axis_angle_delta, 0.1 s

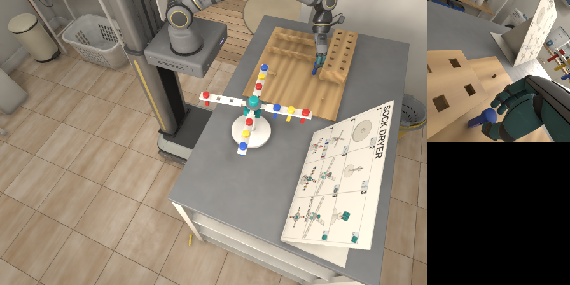R 605 99 927, 0 0 -100, 31 -95 0, 23, tips 12 21 104, 18 57 105, 3 57 105. Base. Camera 595 -787 1717, -26 43 -87, 91 40 -7

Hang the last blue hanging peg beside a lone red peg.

position: -0.1 0.0 -0.8; gripper: 1.7; thumb: 0.0 0.4 0.0; index: 0.0 -0.4 0.0; middle: 0.0 -0.4 0.0
base: 0.0 0.0 0.0
